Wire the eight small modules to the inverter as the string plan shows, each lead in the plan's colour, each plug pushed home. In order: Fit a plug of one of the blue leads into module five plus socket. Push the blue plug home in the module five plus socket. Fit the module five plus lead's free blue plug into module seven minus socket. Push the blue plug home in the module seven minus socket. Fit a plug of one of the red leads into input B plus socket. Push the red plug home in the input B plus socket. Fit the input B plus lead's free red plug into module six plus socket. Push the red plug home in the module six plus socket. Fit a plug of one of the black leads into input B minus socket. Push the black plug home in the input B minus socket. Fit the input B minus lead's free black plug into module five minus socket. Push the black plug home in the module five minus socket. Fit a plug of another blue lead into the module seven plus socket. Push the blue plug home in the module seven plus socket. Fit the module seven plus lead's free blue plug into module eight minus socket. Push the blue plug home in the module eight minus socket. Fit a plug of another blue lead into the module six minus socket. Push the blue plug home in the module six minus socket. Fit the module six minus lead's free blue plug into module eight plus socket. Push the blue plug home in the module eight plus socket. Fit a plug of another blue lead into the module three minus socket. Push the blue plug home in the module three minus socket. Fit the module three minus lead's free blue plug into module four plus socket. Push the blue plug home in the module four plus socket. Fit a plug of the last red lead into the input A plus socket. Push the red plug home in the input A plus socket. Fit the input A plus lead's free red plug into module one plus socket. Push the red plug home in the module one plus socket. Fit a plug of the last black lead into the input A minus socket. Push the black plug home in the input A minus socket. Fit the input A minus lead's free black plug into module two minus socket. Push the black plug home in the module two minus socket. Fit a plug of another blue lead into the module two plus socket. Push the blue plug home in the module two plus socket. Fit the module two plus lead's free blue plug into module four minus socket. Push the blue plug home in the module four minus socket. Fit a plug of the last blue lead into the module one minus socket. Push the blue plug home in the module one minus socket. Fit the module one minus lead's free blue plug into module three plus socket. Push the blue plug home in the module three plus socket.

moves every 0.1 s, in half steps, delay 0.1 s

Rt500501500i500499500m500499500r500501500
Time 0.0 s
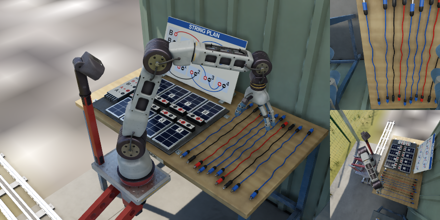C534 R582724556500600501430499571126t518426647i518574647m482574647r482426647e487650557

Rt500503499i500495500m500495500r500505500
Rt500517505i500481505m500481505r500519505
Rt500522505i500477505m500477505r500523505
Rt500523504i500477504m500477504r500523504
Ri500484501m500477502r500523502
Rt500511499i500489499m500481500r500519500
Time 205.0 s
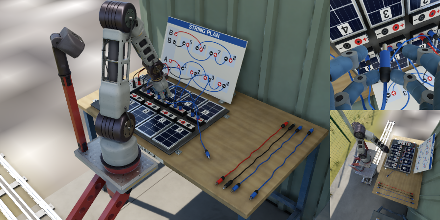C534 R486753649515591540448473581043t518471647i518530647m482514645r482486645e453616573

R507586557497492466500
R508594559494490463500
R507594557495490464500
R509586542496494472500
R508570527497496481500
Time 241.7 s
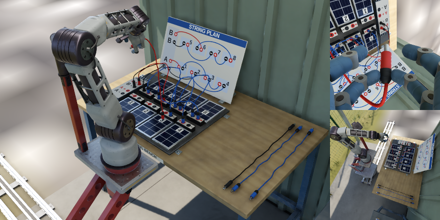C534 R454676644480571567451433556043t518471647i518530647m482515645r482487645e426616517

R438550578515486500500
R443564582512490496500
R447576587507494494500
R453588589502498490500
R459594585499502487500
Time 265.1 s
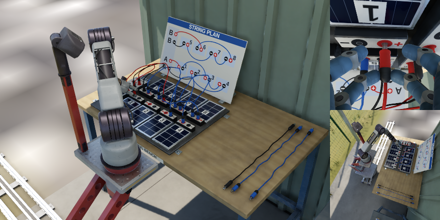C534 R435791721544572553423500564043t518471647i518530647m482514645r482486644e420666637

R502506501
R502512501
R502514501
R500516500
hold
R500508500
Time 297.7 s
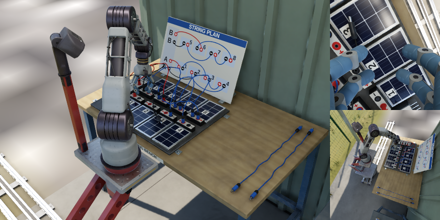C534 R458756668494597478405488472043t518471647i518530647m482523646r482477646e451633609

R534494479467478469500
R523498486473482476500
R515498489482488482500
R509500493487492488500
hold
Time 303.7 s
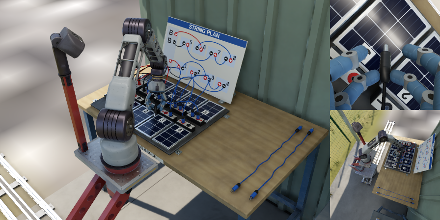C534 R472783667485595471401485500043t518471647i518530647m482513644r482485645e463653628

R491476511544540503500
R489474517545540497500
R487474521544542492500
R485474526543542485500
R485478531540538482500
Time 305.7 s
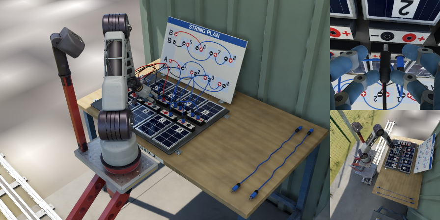C534 R467785689540581543423504564043t518471647i518530647m482513644r482485645e441646625

hold
hold
hold
hold
hold
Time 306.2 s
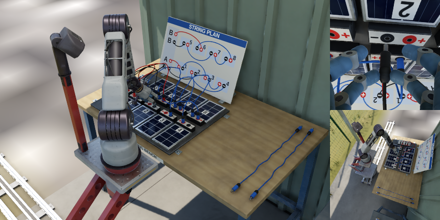C534 R467786689539581543423504564043t518471647i518530647m482513644r482485645e442647626

hold
R497508501
R496514500
R496514500
R497510501
R498510499
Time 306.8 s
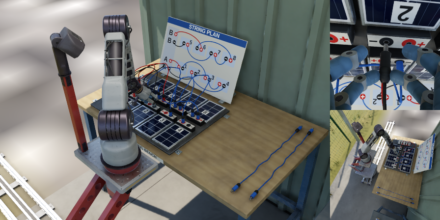C534 R466788689539581543423504564043t518471647i518530647m482513644r482485645e441649627

R500508500
R500506500
R500506500
R500504500
hold
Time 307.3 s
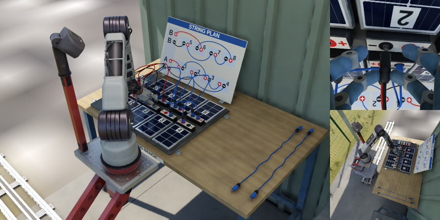C534 R466790689539581543423504564043t518471647i518530647m482513644r482485645e441650629

hold
R500506500
R500512500
R500514500
R500516500
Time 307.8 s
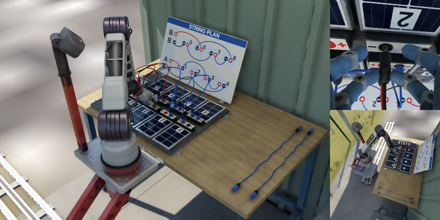C534 R466791689539581543423503564043t518471647i518530647m482513644r482485644e441651629

hold
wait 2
R500506500
hold
Rm500501499r500498499
Rm500509498r500489499
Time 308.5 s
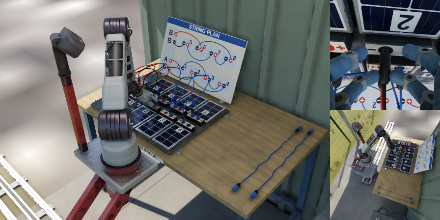C534 R466792690540581544423504564043t518471647i518530647m482513643r482485644e441652630

Rr500490498
Rm500509497r500489499
Rm500508502r500496502
Rm500503504r500500503
Rm500498504r500503503
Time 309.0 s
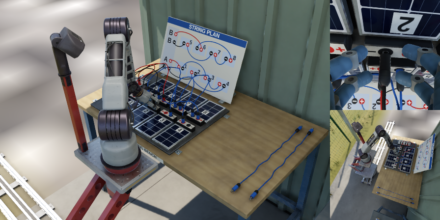C534 R466793689539581543423504564043t518471647i518530647m482523641r482474643e441653630

Rm500498503
hold
hold
Rm500500501
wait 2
R502480501501502503500
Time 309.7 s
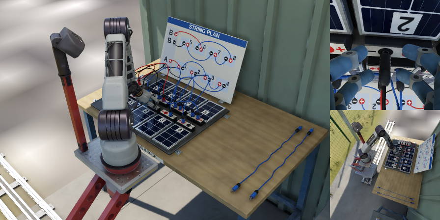C534 R466793689539581543423504564043t518471647i518530647m482523647r482477646e441652630

R502462501501502507500
R502466501502500505500
R502488501
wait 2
Rm500491500r500509501
Rm500480493r500519494
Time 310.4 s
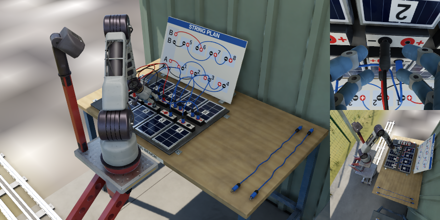C534 R466787690537582544423501564043t518471647i518530647m482523647r482477646e442648627

Rm500480493r500520493
Rm500481492r500519492
Rm500482490r500518490
Rr500518490
Rm500482490r500518490
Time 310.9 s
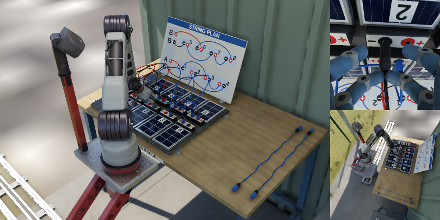C534 R466788690537582544423501564043t518471647i518530647m482508642r482491643e442648627

Rm500482490r500518490
hold
hold
R500508500
R500516500
R501524498499500502500
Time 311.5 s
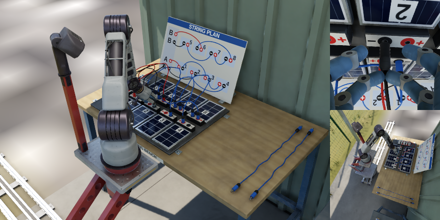C534 R466788690537582544423500564043t518471647i518530647m482508642r482492642e442648627

R501532498
R501536498
R500534500
R501534498
R502530496
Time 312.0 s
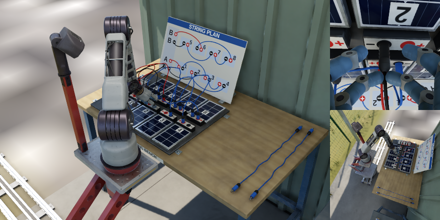C534 R466790690538580546423500564043t518471647i518530647m482508641r482490641e442650629

R500514496
R499500493
R500498496
R500498496
hold
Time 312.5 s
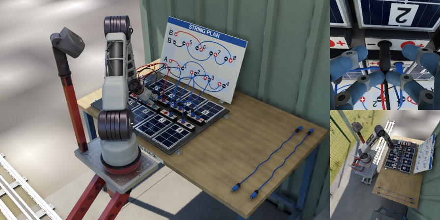C534 R466789690537582544423500564043t518471647i518530647m482508642r482492642e442649628

hold
Rm500502500r500497500
Rm500510499r500490499
Rm500509498
Rm500512501r500486502
Rm500511504r500490504
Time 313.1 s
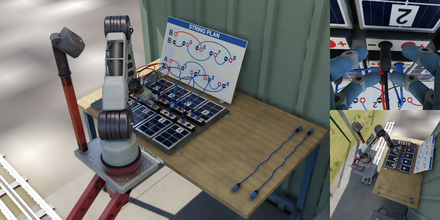C534 R466789689537582544423500564043t518471647i518530647m482515641r482484641e443649628

Rm500506504r500494504
Rm500503504r500498503
hold
Rr500501501
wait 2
R490482487
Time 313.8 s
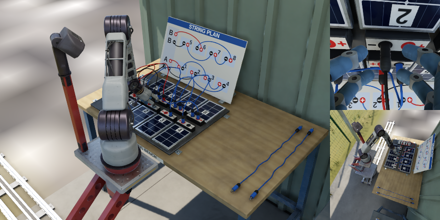C534 R466789689537582544423500564043t518471647i518530647m482523646r482477646e442649628

R479464472
R472446456498496504500
R474442446497492507500
R478430426495486513500
R484426412491482518500
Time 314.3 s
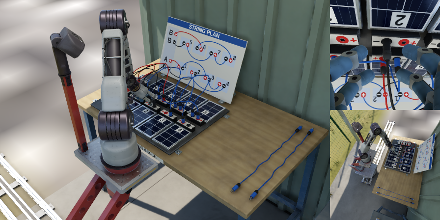C534 R461778680532584544421498561043t518471647i518530647m482523646r482477646e440639618

R498428398489484521500
R514438391487488521500
R539456388485494520500
R561476393481500520500
R581498401478508521500
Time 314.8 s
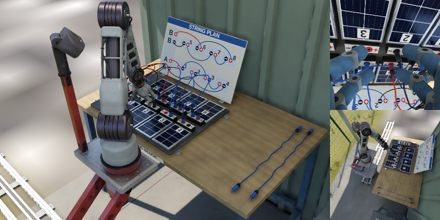C534 R464762654512592538416489553043t518471647i518530647m482523646r482477646e447621590

R592512408478512523500
R598522413476514522500
R599522415476514522500
R599522417478512523500
R599522417478512523500
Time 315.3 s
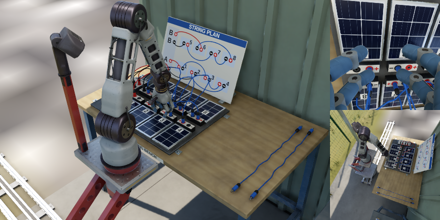C534 R486765631495598520424484563043t518471647i518530647m482523646r482477646e462620581

R600522418478512521500
R600520418478510521500
R600520418480508522500
R600522418480504522500
R602522419480502522500
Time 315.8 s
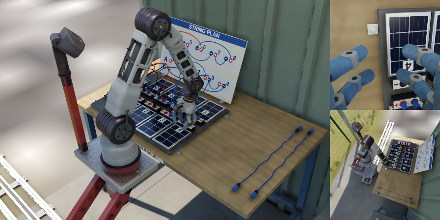C534 R510770609476597504434480572043t518471647i518530647m482523646r482477646e484627579

R602522419479500520500
R602522419478498517500
R600522418478496517500
R602522420478494517500
R602522420476492516500
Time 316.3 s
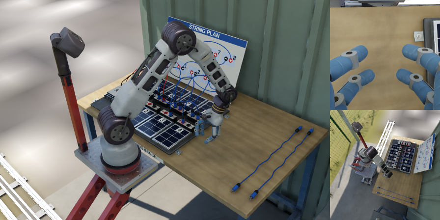C534 R536775588459590487436482575043t518471647i518530647m482523646r482477646e507640575

R602524420474492515500
R600524420473492513500
R599524422471492512500
R598524423470492509500
R593534426469494511500
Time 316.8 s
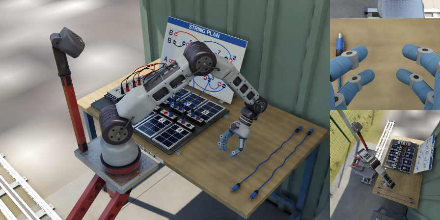C534 R561781566449579465433489574043t518471647i518530647m482523646r482477646e527661571

R581544429469494511500
R557560445471494514500
R530564463473494513500
R512558481480494511500
R501540492487494510500
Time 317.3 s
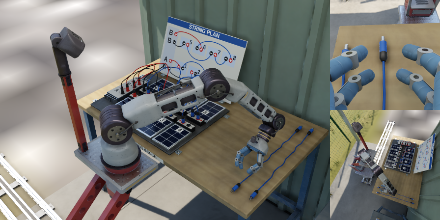C534 R575793551443562446431499572043t518471647i518530647m482523646r482477646e540690569

R499520497493496506500
R498508499
hold
hold
R490518492
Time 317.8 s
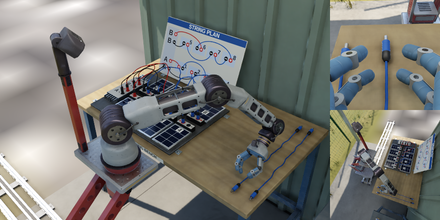C534 R575797551442557442429500571043t518471647i518530647m482523646r482477646e542699570

R480534481
R470540473500502500500
R469532470
R470522473
R475510477
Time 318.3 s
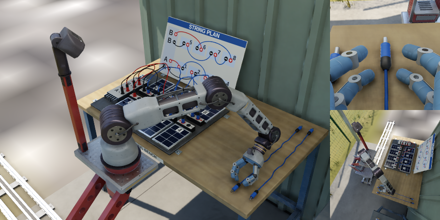C534 R569804545442557442430500571043t518471647i518530647m482523646r482477646e542699568

R486502486
hold
R500500500
hold
Rm500491500r500510500
Rm500480493r500520493
Rm500480493r500520493
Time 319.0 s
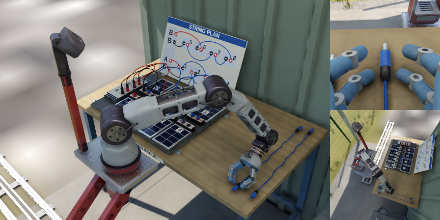C534 R567805542442557443430500571043t518471647i518530647m482522646r482478646e542697566

Rm500481491r500519491
Rm500481491r500519491
hold
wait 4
R499474502
R498444506501502498500
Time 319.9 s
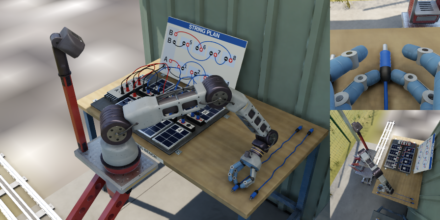C534 R567805542442557442430500571043t518471647i518530647m482514644r482486644e542697566

R494412515501506492500
R489394526503508486500
R484380534506510481500
R480378537506512479500
R477376540509514478500
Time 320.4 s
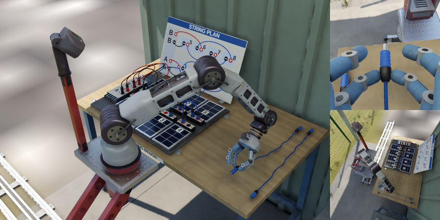C534 R564780548445565448434505575043t518471647i518530647m482514644r482486644e535675567

R473378539509514478500
R466378536510514476500
R462380536510514476500
R455380536511514474500
R453384535511514474500
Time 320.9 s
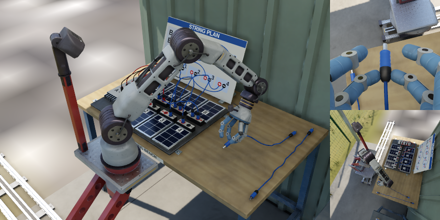C534 R556749559456580460446512583043t518471647i518530647m482514644r482486644e514644565

R449386531513514473500
R447388530516514472500
R442388530516512472500
R442390530516512472500
R446402528517510474500
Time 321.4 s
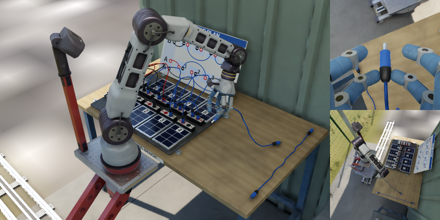C534 R543720567474593475459513590043t518471647i518530647m482514644r482486644e482621559

R451416525516508476500
R460438523512506481500
R467454517510504485500
R472466515509504489500
R472468515508502490500
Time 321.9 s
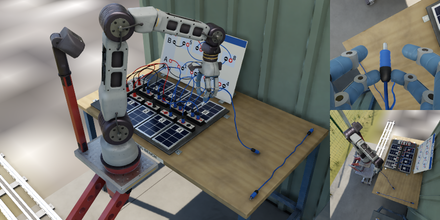C534 R533703573491599487467509594043t518471647i518530647m482514644r482486644e455613551

R472470517507500492500
R470474516507500492500
R468476515507500492500
R468476515507500492500
R466476514507500492500
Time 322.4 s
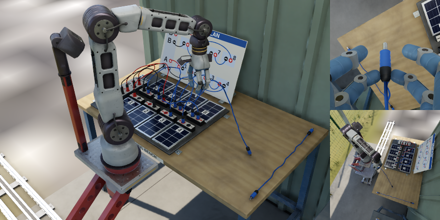C534 R525695577498600494468505595043t518471647i518530647m482514644r482486644e442611547

R466478514507500492500
R466478514507500492500
R464478514507500492500
R462476515506498490500
R452474517506496485500
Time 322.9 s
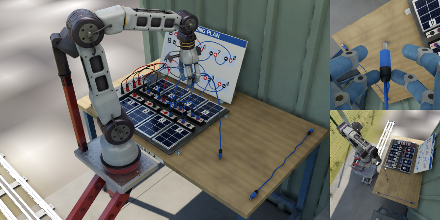C534 R517689581506600500468502595043t518471647i518530647m482514644r482486644e430612542

R437468522506494479500
R421462524509492473500
R414460525512488470500
R412462525514486471500
R413468527518482473500
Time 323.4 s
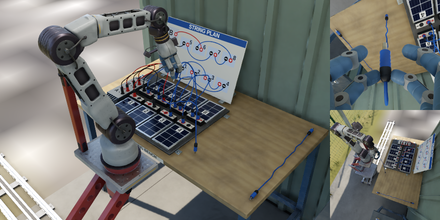C534 R499681587527596509462502592043t518471647i518530647m482514644r482486644e411618524

R416474531518478477500
R423484536518476483500
R431496543515474489500
R436514556509474493500
R442530569502476496500
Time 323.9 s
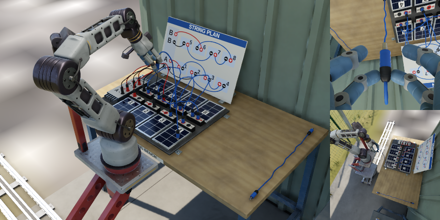C534 R479676597539588529444498583043t518471647i518530647m482514644r482486644e414629495

R453554583492482499500
R465570592486490498500
R479586595481500499500
R486592592482506497500
R493596590483510493500
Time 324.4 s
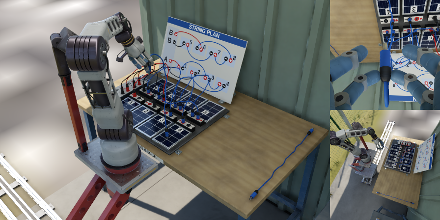C534 R469693618538590522437508577043t518471647i518530647m482514644r482486644e436619508

R496596589486510492500
R496598589489510491500
R494596588493510491500
R494598588495512491500
R495596587499510491500
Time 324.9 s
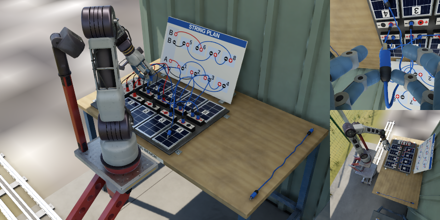C534 R468718641547588507446522581043t518471647i518530647m482514644r482486644e440612552

R494596588503510493500
R492596588507510494500
R490596589509510493500
R488594588513508495500
R483592588516508498500
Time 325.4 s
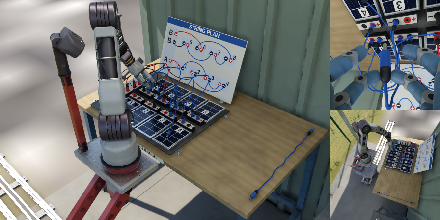C534 R466743663553585505456522587043t518471647i518530647m482514644r482486644e438621590

R483592590518508499500
R478590590520506499500
R475588589522506500500
R472584586521506502500
R474580580520506504500
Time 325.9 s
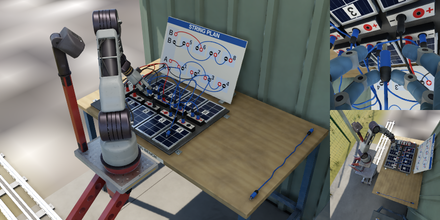C534 R460767686554583514463509593043t518471647i518530647m482514644r482486644e433638617

R481570562516504504500
R492562542512502503500
R499550523
R504538510
R503520503
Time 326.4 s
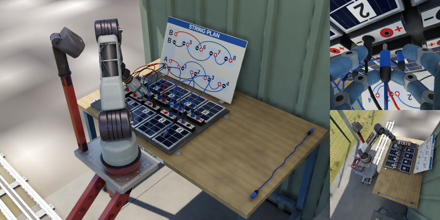C534 R457784698553582520466499594043t518471647i518530647m482514644r482486644e430654631

hold
hold
hold
hold
hold
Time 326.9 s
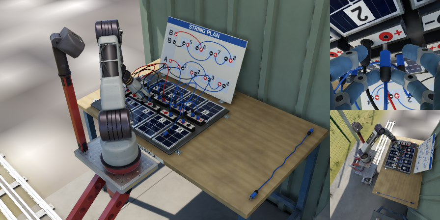C534 R458786698553582520466499594043t518471647i518530647m482514644r482486644e431656632

hold
R497508501
R493516501498500499500
R493518501
R497512501
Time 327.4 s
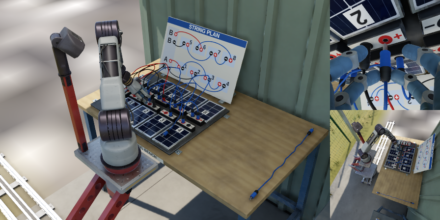C534 R457788698553582520466500594043t518471647i518530647m482514644r482486644e430657633

R500508500
R500506500
R500508500
R500508500
hold
